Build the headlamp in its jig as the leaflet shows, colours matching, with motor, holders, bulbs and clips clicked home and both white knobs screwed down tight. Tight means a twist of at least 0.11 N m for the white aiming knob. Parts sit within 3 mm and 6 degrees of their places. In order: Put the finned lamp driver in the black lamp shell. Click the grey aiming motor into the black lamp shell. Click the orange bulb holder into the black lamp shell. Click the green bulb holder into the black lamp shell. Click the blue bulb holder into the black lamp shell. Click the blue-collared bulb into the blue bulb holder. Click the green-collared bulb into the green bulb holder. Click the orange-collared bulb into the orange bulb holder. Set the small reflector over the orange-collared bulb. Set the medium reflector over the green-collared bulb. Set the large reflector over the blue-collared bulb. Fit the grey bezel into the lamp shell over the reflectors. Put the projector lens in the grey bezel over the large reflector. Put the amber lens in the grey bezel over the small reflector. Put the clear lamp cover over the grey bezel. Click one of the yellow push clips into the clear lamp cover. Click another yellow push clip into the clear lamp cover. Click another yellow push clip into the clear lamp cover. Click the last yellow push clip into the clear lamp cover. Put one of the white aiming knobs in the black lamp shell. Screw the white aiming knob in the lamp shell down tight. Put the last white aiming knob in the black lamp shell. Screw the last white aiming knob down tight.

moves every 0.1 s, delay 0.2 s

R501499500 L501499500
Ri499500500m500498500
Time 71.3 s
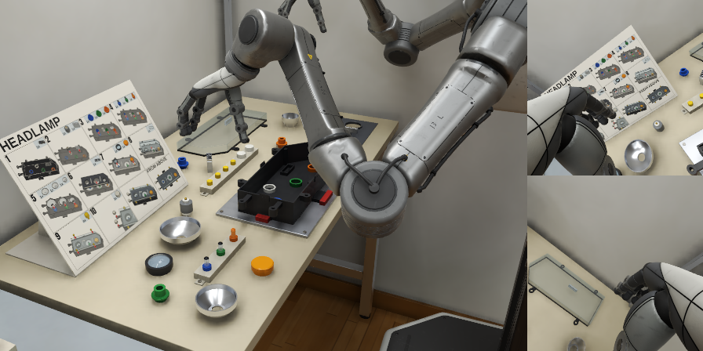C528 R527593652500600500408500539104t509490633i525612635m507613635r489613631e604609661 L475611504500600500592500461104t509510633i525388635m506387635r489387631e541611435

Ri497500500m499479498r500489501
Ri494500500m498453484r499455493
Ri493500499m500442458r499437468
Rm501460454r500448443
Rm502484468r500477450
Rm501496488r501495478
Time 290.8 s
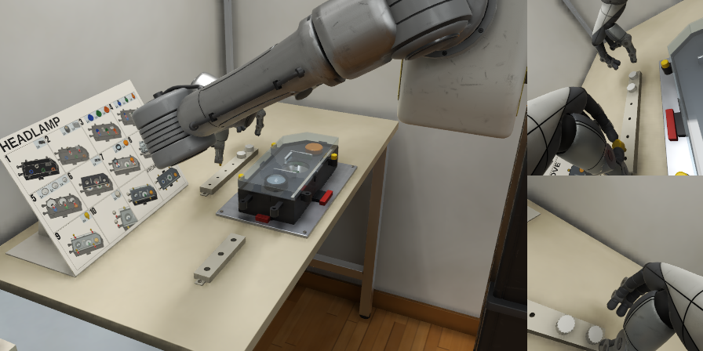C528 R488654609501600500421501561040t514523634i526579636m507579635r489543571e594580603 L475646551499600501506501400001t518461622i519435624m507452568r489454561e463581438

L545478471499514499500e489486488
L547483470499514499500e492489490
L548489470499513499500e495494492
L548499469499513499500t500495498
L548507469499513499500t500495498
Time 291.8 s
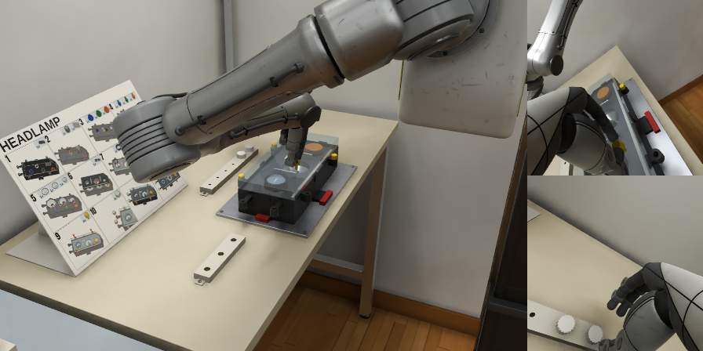C528 R488654609501600500421500561040t514523634i526579636m507579635r489543571e594580603 L517641525500600500464500407002t518461622i519435624m507452568r489453560e461582427

Lt500495498
Lt499494498
Lt499494498
Lt499495498
Lt499495498
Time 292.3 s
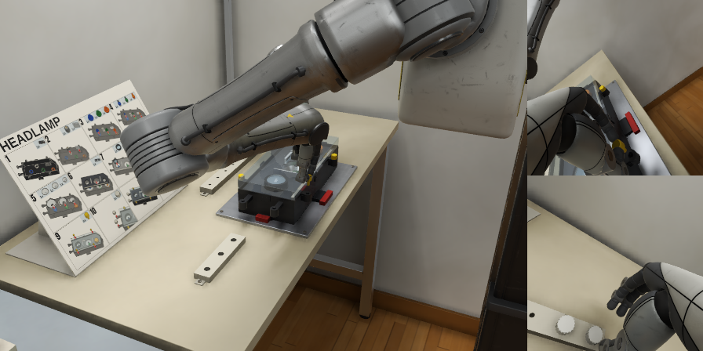C528 R488654609501600500421500561040t514523634i526579636m507579635r489543571e594580603 L522647522500600500457500410002t518462622i519435624m507452568r489453560e463586426

L500500499t499495498
L500505499t499494498
L500510499t499494498
L500511499t499494498
L500510499t499495498
L500508499t499495498
L501506499t499494498
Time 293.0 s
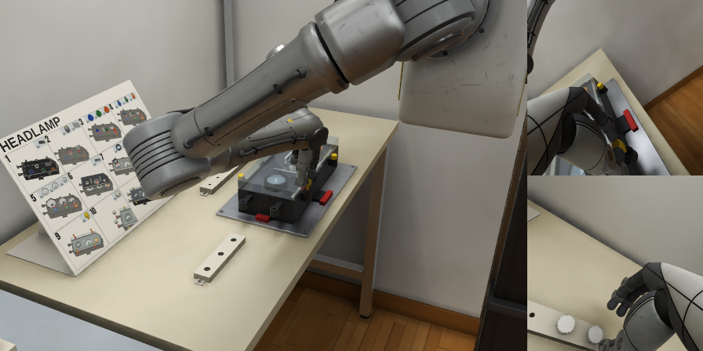C528 R488654609501600500421500561040t514523634i526579636m507579635r489543571e594580603 L522651522501600500457500410002t518462622i519435623m507452568r489453560e465588426

L501503499t499494498
Lt499495498
Lt499495498
Lt499495498
L500500498t499492498i501508497m500500501
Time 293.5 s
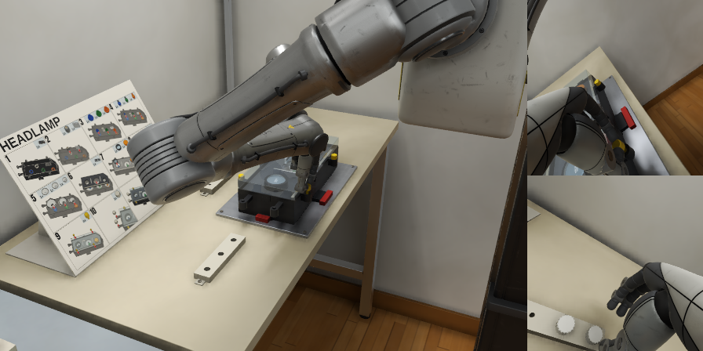C528 R488654609501600500421500561040t514523634i526579636m507579635r489543571e594580603 L522653523500600500457500410002t518462622i519435623m507452568r489453560e466589426

L500504498502500500500t500484494i503515492m500500502r500501502
L500507498503500499500t502476489i505522486r500501501
L500509498504500499500t502476489m499500500
L500509498504500498500t501476489i504521487m500500499
L501510498503500498500t501477490i504521488r500499499
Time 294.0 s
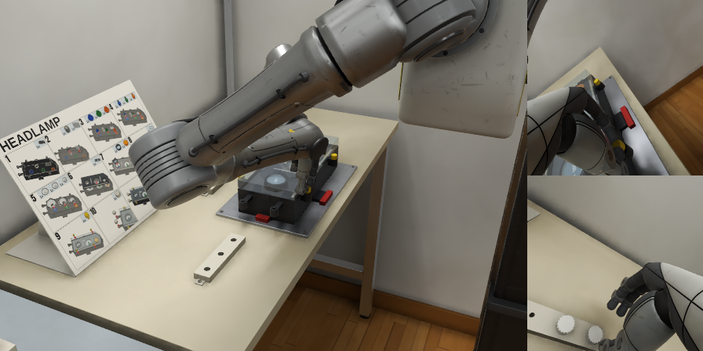C528 R488654609501600500421500561040t514523634i526579636m507579635r489543571e594580603 L522655523501600502457503410000t518461622i519437623m507452569r489454562e467591423

L501513498503500499500t501475489i504522487
L501512498t503475489
Lt503474490
Lt503475490m500499499
Lt503475490
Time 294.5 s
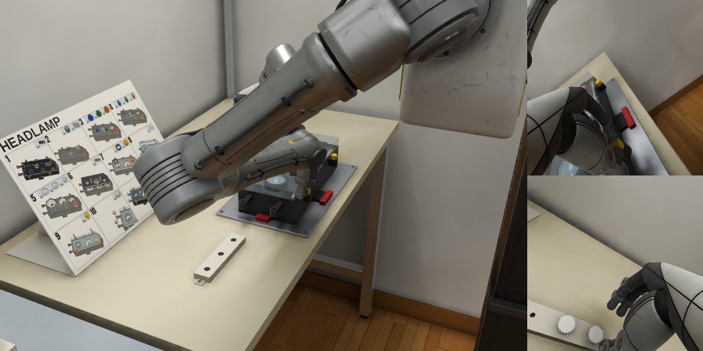C528 R488654609501600500421500561040t514523634i526579636m507579635r489543571e594580603 L522657523503600508458508410001t518461620i520437622m507452568r489453561e468594420

L501507498497500500500t503474490
L501504498495500501500t503474490
L501501499495501502500t503475490
L501499499496501503500t503475490
L501499498497500502500t503474489
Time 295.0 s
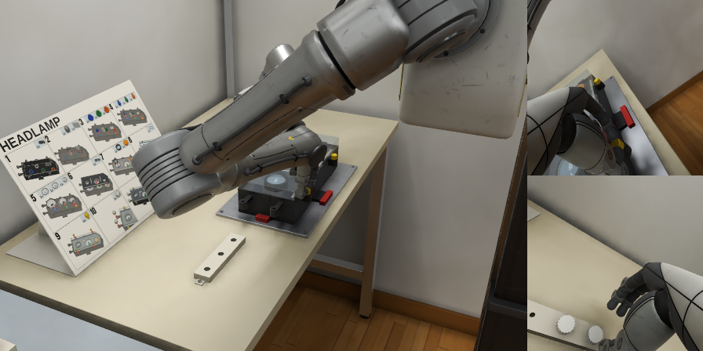C528 R488654609501600500421501561040t514523634i526579636m507579635r489543571e594580603 L522656523502600503458503410001t518461621i520437622m507451568r489453561e467592423

L501499498t503474488
Lt503475488
Lt503475488
Lt502477490i503521489
Lt502482493i502516492r499500499
Lt501488496i501511496
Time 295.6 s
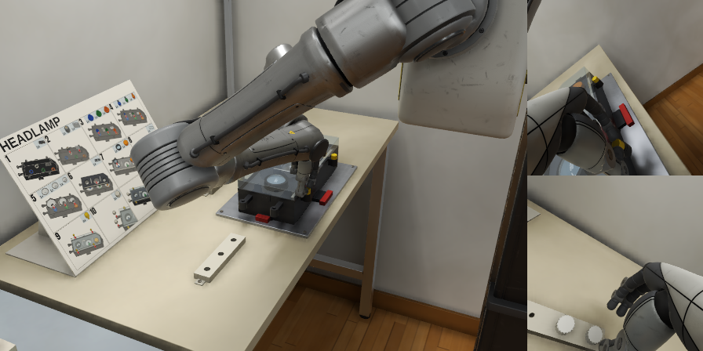C528 R488654609501600500421500561040t514523634i526579636m507579635r489543571e594580603 L522656523500600500458500409001t518460622i520436622m507451568r489453561e467591425

L501499499t501491497i501508497
L501498499t501493498i500506498
L501496499t500494498i500505498
L501495498t500495498i500504499m500501501r501501501
Lt500496498i500503499m500501502r501501502
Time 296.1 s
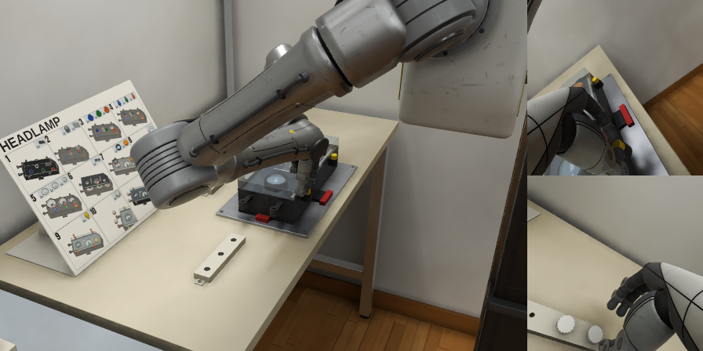C528 R488654609501600500421501561040t514523634i526579636m507579635r489543571e594580603 L522655523500600500458500409001t518461623i519436623m507451568r488453560e467590425

L500498499t500498499i500501500m500501504r500501504
Lm500501504r500501504
Lt499499499m500501504r500501504
Lm500500503
Lt499499500m500500503r500501502
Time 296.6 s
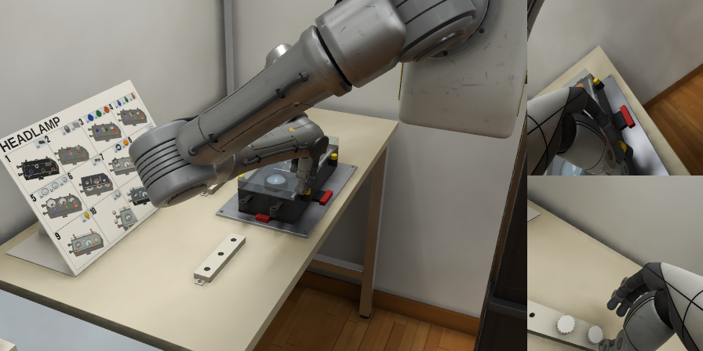C528 R488654609501600500421500561040t514523634i526579636m507579635r489543571e594580603 L522654523500600500458500409000t518460622i519436623m507453572r489455565e466590425

Lr500501502
Lm500500502
hold
Lr500500501
Lm499500501
hold
R501503499 L500500499
R501511498 L500501499t500499500i500501500m501500500
R501518498 Lt500501500i500499500
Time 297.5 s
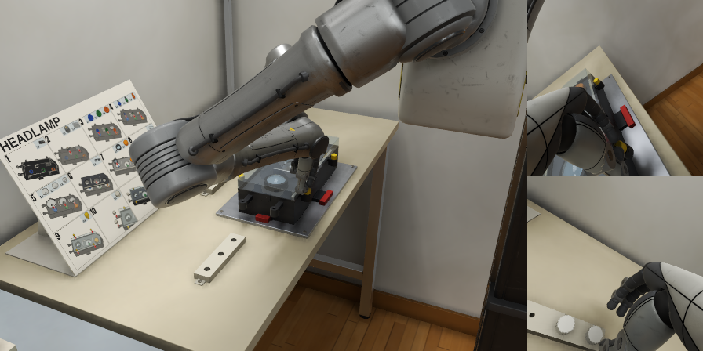C528 R488655609501600500421500561040t514523634i526579636m507579635r489543571e594580603 L522654523500600500458500409000t518460622i519437623m507453576r489456568e466590425

R500522498 L500501499
R500522499500501501500t501504500i500495500m500496500e495512493 Lt500502500i500498500
R500519499t501508500i500492500m500493500 Lt500502500i500498500
R501512498t502510500i500489500m500490500 L500497499t499507500i499494500
Rt502511500i500493500m500489500 L500490499t498511500i499493500m499500502r500500501
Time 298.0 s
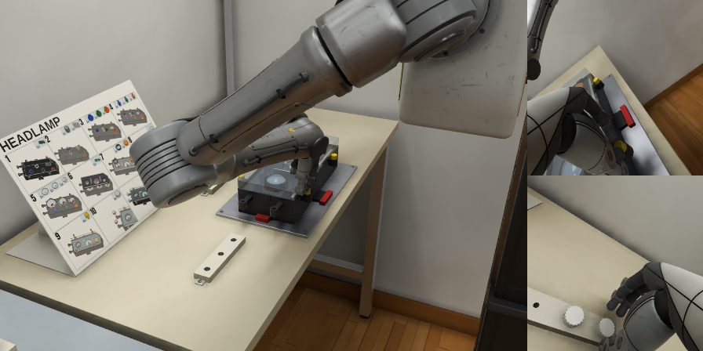C528 R488665609500600500422500562032t515526634i526575636m507575636r489543571e592586600 L522655523500600500458500409001t518461622i519435623m508453576r489456568e466590425

Rt501504500i500493500m500494500 L500485499t498511500i499495500m499500503r500500502e493488504
Rt500500499i500498499m500499499 L500484498t499508500r500500502
Rt500506498i499496499m499497498r500500499 L501488498t500501500m500500502r500500502
Rt501513496i499495498m499495497r500500497 Lt500497500
Rt501513496
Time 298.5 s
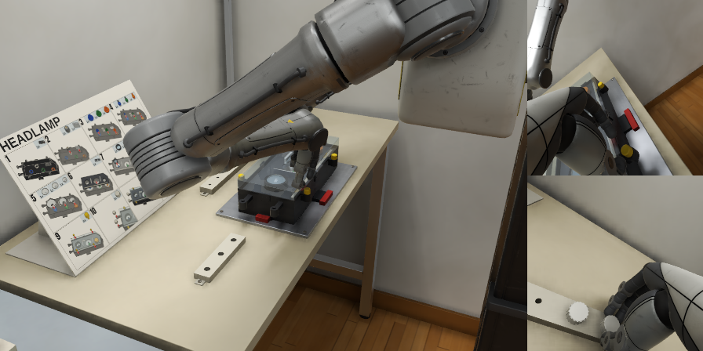C528 R488667609500600500422500562020t515532634i526567636m507568635r489543571e593587599 L522649523500600500458500409016t516473622i518428623m507453579r489456570e464587426

Rt501510497m500496498r500500497
Rt500509498r500500497
R500495499t500508498r500500497 L497497497500499500500
R500488499t500509498m500496499r500501497 L492492493500496500500
R500481499500497500500t500509498r500501497 L484487488500492500500
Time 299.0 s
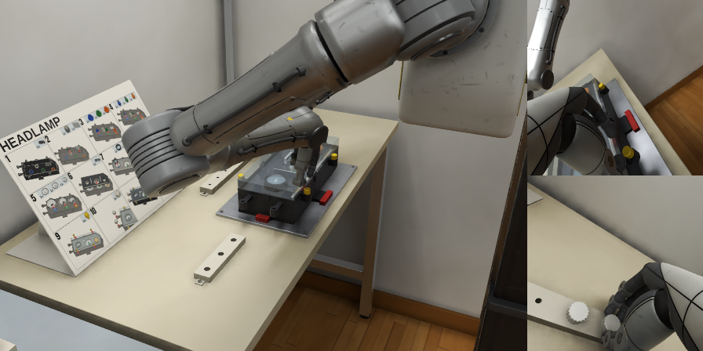C528 R488666609500600500422500562018t516533634i526567635m507567635r489544566e593586599 L521649522500600500458500409013t516470622i518428623m507453580r489456571e464586426

R499477497500492500500t500509498r500501497 L476483482500489500500
R495473493500485500500t500509498r500501497 L469482477500486500500
R490469488500476500500t500509497 L463482473500484500500
R486467484500471500500t500511497m500495498r500501498 L459485471500483500500
R484468480500468500500t500512497i499494498r500501499 L457488470500482501500
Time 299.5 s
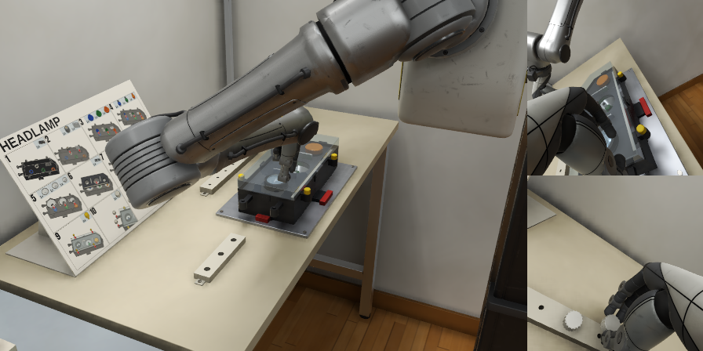C528 R486655607500600500411500545018t516533634i526567635m507568635r489545561e593577605 L508640513500600500478500403013t516470622i518428623m507453580r489456571e461584411

R484469477500468500500t500513496i499493498m500494498 L456492470500482501500
R485471475499468500500t500513496r500501500e475456513 L456495470500482500500e501489460
R486472473499468500500t500513496 L456497469500482500500
R487473471499468500500t500512497i498493498 L456499469500482501500
R489474468499468500500t500512496 L456502469499482501500
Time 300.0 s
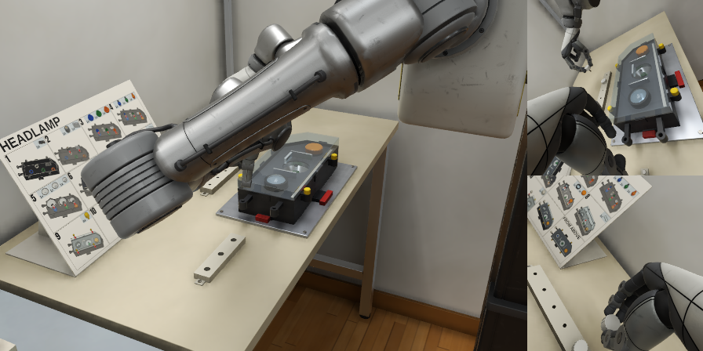C528 R478640596500600501401500490017t516534634i526567635m507568635r489547560e584556612 L485637498501600501510501400013t516470622i518428623m507453580r489456571e462579388

R491476466499468499500t500512496 L457503470499482500500
R494479465500468499500t500513496 L457504470500482500500
R497480463500468499500t500513497 L456504470500482501500e508492474
R500482461499468499500t500513497 L459504471500483501500e507492479
R501484460499468499500t500513497 L464503474500485501500e506493483
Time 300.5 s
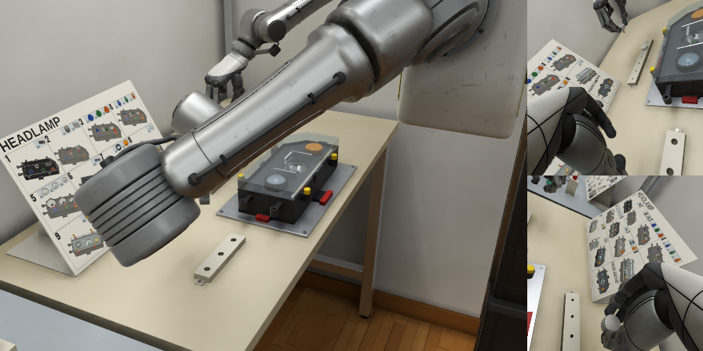C528 R474630579500600501421500438018t516534634i525567636m507567635r489547560e570540612 L462638483501600500541500409013t516470622i518428623m507453580r489456571e466575372

R504488459499468499500t500513496 L470501479500488501500
R506490460499468499500t500513496 L478500485500491501500
R507493460499467499500t500513496 L487499491500494501500
R508495460500467499500t500512496
R509498460500468499500t499512496 L500499499
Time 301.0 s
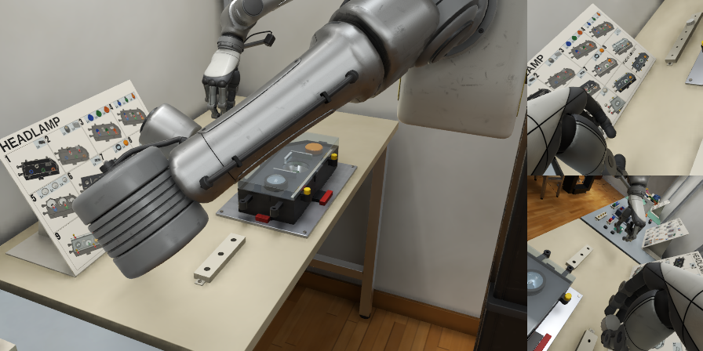C528 R476624559500600500467500406017t516534634i526567636m507568635r489547560e559542609 L448639473500600500558500419013t516470622i518428623m507453580r489456571e469573365

R511501460500468499500t499512496e468510484
R511504460499468499500t499512496e467510482
R512507460499468499500t499513496e467512480
R511510462500468500500t499513497e465512477
R511514464500468500500t499512497
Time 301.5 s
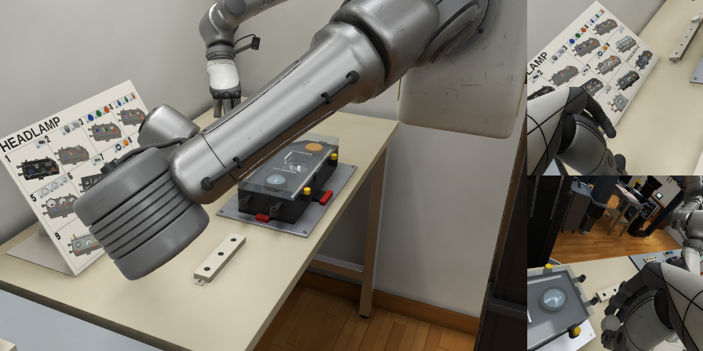C528 R481625540500600500523500403018t516534634i525567636m507567635r489547560e545546601 L448639473500600500558500419013t516470622i518428623m507453580r489456571e469573365

R510518466500468499500t499512497
R508522468500468499500t499513496
R506525471500469500500t499513496
R505528474500469500500t499513496e470518464
R504526480501473500500t499512496e475516467
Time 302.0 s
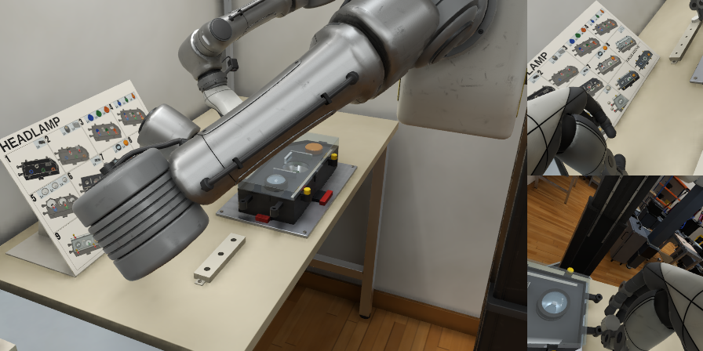C528 R485635523500600499572499431018t516534634i525567636m507567635r489547560e529555587 L448639473500600500558500419013t516470622i518428623m507453580r489456571e469573365

R503521486501479500500t499512496m500494497e481512473
R503513492500487501500t499512496
R502504497500494501500t499513497
Rt498508498i500496499m500497499
Rt498508498
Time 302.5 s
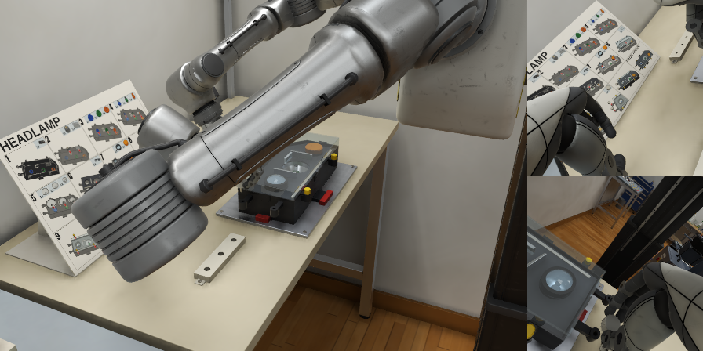C528 R486645516500600500591500458018t516533634i525567635m507567635r489547560e521560576 L447639473500600500558500419013t516470622i518428623m507453580r489456571e469573365

Rt498509498
R501500500t498509498
Rt498509497
R502500501t498509497 L502499501
R502500502t498509497
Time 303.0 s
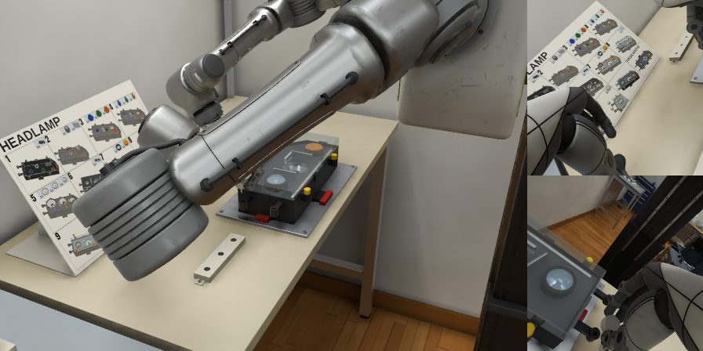C528 R486645516500600500591500458018t516533634i526567636m507568635r489547560e521560576 L447639473500600500558500419013t516470622i518428623m507453580r489456571e469573365

Rt498508498
Rt498508498
Rt498508498
R502500500t498509498
R502505500t498509498
R502510501t498509498
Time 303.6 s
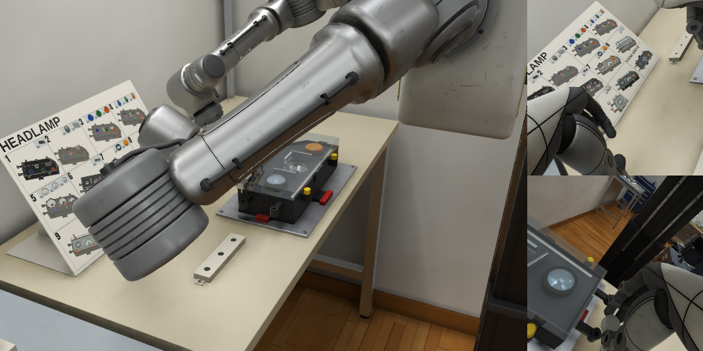C528 R486645516500600500590500457018t516533634i526567636m507568635r489547560e521561576 L448639473500600500558500419013t516470622i518428623m507453580r489456571e469573365

R501512501t498509497
R501511501t498509497
R501508501t498508497i499495498
R502506500t498508498
R502503500t498508498
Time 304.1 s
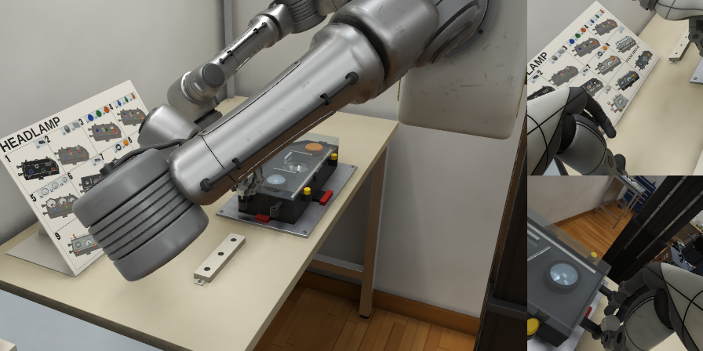C528 R486650516500600500590500457018t516533634i526567636m507568635r489547560e521564574 L448639473500600500558500419013t516470622i518428623m507453580r489456571e469573365

Rt498509498i499496499
Rt498509498
Rt498509498
Rt498509498
Rt498509498
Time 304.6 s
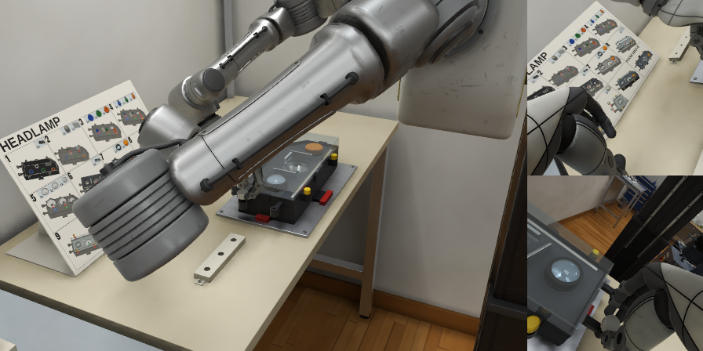C528 R486652516500600500590500457018t516533634i526567635m507568635r489547560e521565574 L448639473500600500558500419013t516470622i518428623m507453580r489456571e469573365

Rt498509498
R502498501t498509498
Rt498509498
Rt498509497
Rt498509497
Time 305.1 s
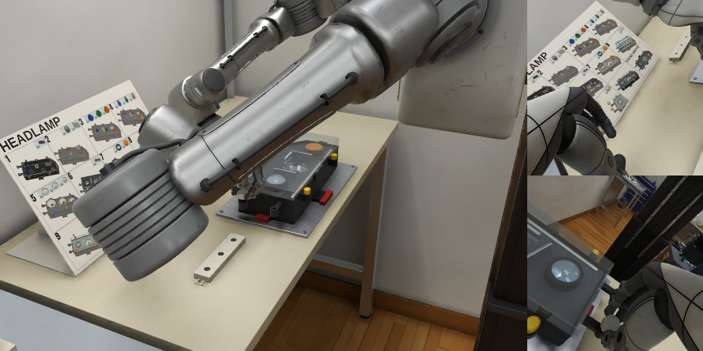C528 R486652516500600500590500457018t516533634i526567635m507568635r489547560e521565574 L448639473500600500558500419013t516470622i518428623m507453580r489456571e469573365

Rt498509497
R501501500t499504499i499497499m500498499
R501503500t500500501i500499500m500499500
R501504500
R502504501t500502500
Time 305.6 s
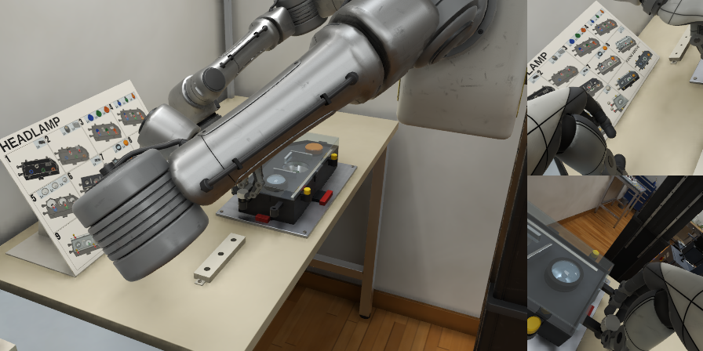C528 R486652516500600500591500457019t516533634i526567635m507568635r489547560e521565574 L448639473500600500558500419013t516470622i518428623m507453580r489456571e469573365

R502503501500513500500m500499500
R502501501500535500500e519503521
R501500501500552500500 L502499501
R502499502500558500500m500499499
R502499502500559501500t501503499e543502537
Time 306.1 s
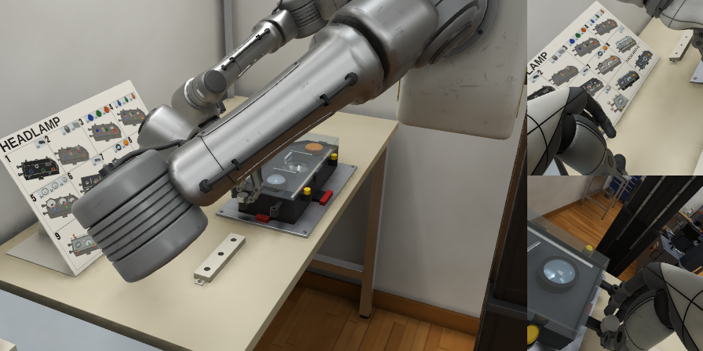C528 R486654516500600501573500432020t515532635i526567636m507568636r489547560e528567581 L448639473500600500558501419013t516470622i518428623m507453580r489456571e469573365

R501499501500560502500m500498499
R501499500499558501500m500496499e552519526
R501499499498557501500e567551512
R502499500499557502500t501503499e573569496
R502499500500558502500m499496498
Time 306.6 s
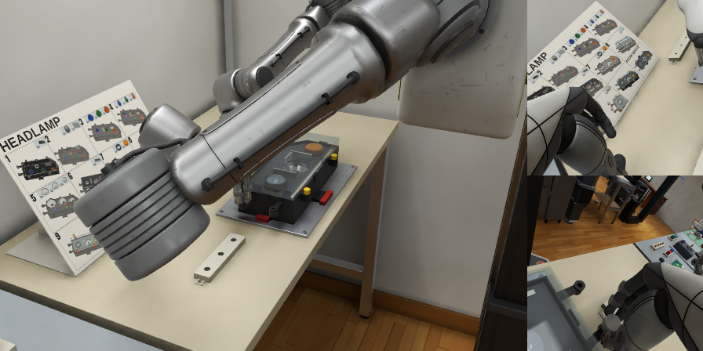C528 R486654516502600501479502402020t516533634i526567636m508569636r489547560e553576595 L448639473500600500558500419013t516470622i518428623m507453580r489456571e469573365

R502499500500559503500i499498499
R501499500500560503500
R501499500501560502500
R500499500501560501500i499497499m500497499r500497511
R501499501502560501500t500502500i499498500m500499500r500498505
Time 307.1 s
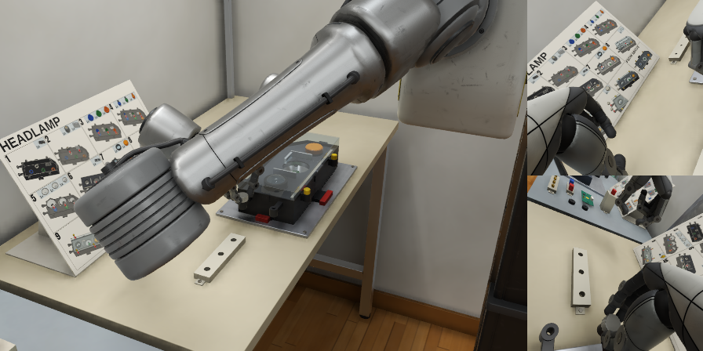C528 R486654516501600499406501467019t516533634i526568635m507568635r489547560e581611575 L448639473500600500558500419013t516470622i518428623m507453580r489456571e469573365

R501499501502559501500t500501500i500500501m500501500r500501498
R502499499502549500500t500501500i500501500r500501494e490523433
R502500498502527500500t500500499m500502500r500502496
R501501499502499500500t500499499i500501499m500502500
R501501501501469500500t500498500i500501500r500501499
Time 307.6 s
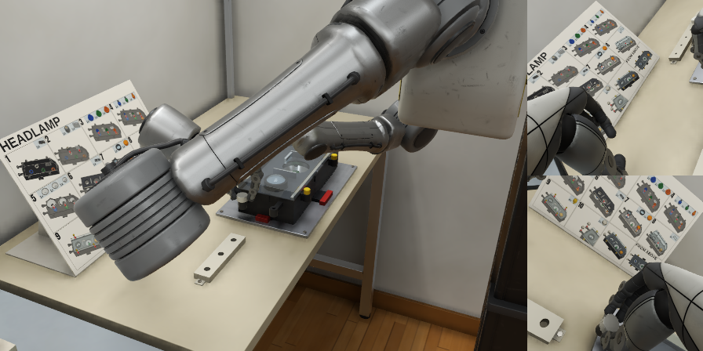C528 R486654516500600498418501557021t516532634i526569636m507569635r489546561e582627542 L448639473500600500558500419013t516470622i518428623m507453580r489456571e469573365

R501500502500449500500t499496500i500504500m500504500e505475569
R502499501500442501500i500504500
R501498501499441501500i500504500r500498504e488452580
R501498500498441500500t500499500i500502500r500499505
R501498500498441499500r500499506
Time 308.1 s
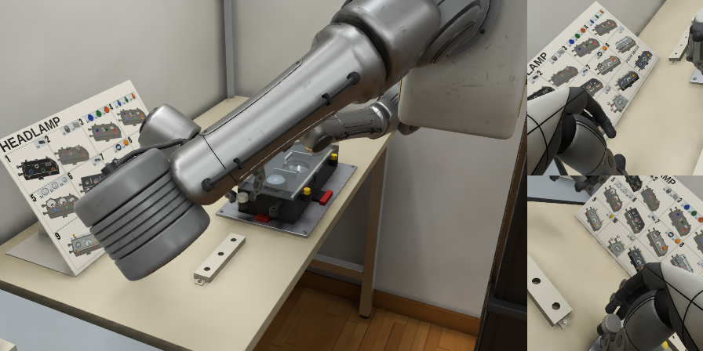C528 R486655516500600502400500494029t515528634i526573635m507574635r489547560e582614572 L448639473500600500558500419013t516470622i518428623m507453580r489456571e469573365

R501498500498441499500r500499506
R501497501498441499500t500499500
R500497503498443499500r500498504e434426521
R500497504498445499500t499497501r500499502
R500497502498444499500
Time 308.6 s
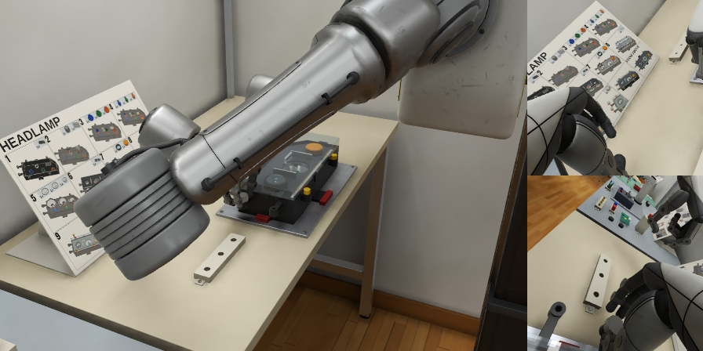C528 R487655516500600502456502410028t515530633i526574636m507574635r489544569e556578595 L448639473500600500558500419013t516470622i518428623m507453580r489456571e469573365

R500496501498442499500t499496501i500497500m500497500
R501496499499441498500t500499500i500494500m500495500
R502497498500440498500m500495500
R502498498500440498500t500502500i500499500m499500500
R501498498500450498500t501507499i499498499m500499499e464495462
